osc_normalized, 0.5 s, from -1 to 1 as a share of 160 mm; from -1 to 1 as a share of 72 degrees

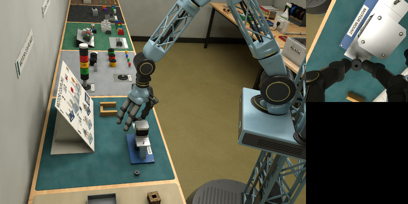R 619 125 140, -1 0 -100, 55 83 0, 19, tips 0 -23 175, 30 99 175, 0 19 178, -30 94 176. Camera 350 1156 930, 17 -82 -55, -96 -27 10

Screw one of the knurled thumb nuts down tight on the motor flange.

[-0.008, 0.010, -0.040, 0.000, 0.000, 0.000, 0.94, 0.000, 0.000, 0.000, 0.000, 0.000, 0.000, 0.000, 0.000, 0.000, 0.000, 0.000, 0.000]
